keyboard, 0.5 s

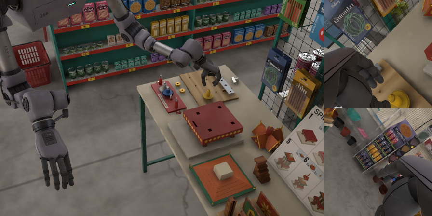R -299 797 583, -5 94 -33, 61 -23 -76, 96, tips 15 -12 123, 26 105 124, 5 106 125, -16 106 122, -40 102 103. L 246 961 1244, -1 100 0, -99 -1 -13, 32, tips 15 -24 124, 23 -70 125, 5 -71 125, -11 -40 66, -27 -37 59. Base. Camera 1065, 1 67 74, 100 -1 0

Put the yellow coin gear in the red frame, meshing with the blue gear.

L> d2 f4 s1
